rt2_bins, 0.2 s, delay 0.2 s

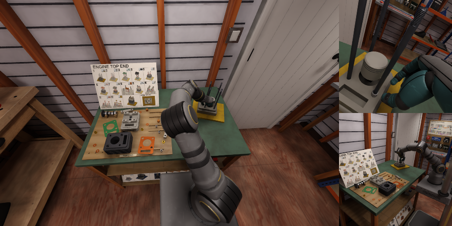R 541 -111 107, 31 -15 -94, -30 -95 6, 11, tips 13 23 104, 12 56 106, 6 36 62. Base. Camera 17 154 657, 65 -4 -76, -6 -100 0

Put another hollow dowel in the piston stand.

0 128 128 156 128 128 128 219 128 128 128 128 128 128 128 128 128 128 128 128
